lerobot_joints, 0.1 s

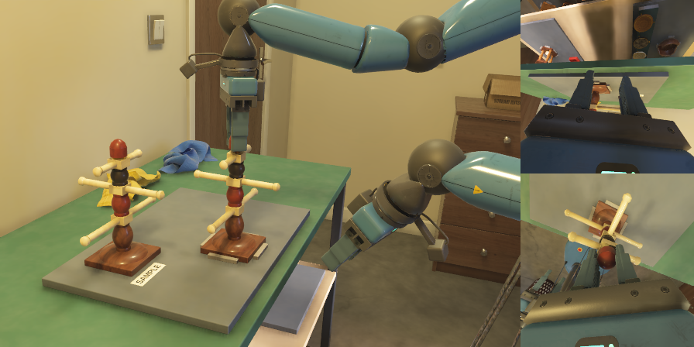R joints -42 58 45 0 -103 167, 560 213 236, -1 0 -100, 82 -57 -1, 28. L joints 8 -43 137 6 -59 -10, 310 230 102, 59 0 -81, 0 100 0, 42. Torso joints 721. Base. Camera -50 875 480, 61 -73 -32, -76 -65 4
{"right_j1.pos": -41.7, "right_j2.pos": 58.0, "right_j3.pos": 44.9, "right_j4.pos": 0.3, "right_j5.pos": -103.1, "right_j6.pos": 166.5, "right_grip.pos": 30, "left_j1.pos": 8.2, "left_j2.pos": -42.7, "left_j3.pos": 137.5, "left_j4.pos": 5.6, "left_j5.pos": -59.2, "left_j6.pos": -9.7, "left_grip.pos": 45, "t1.pos": 721.1, "forward.pos": 0.0, "left.pos": 0.0, "turn_left.pos": 0.0}

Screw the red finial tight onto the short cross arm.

{"right_j1.pos": -41.6, "right_j2.pos": 57.9, "right_j3.pos": 44.9, "right_j4.pos": 0.2, "right_j5.pos": -102.9, "right_j6.pos": 167.0, "right_grip.pos": 46, "left_j1.pos": 8.2, "left_j2.pos": -42.7, "left_j3.pos": 137.5, "left_j4.pos": 5.6, "left_j5.pos": -59.3, "left_j6.pos": -9.7, "left_grip.pos": 45, "t1.pos": 721.0, "forward.pos": -0.1, "left.pos": 0.0, "turn_left.pos": 0.0}
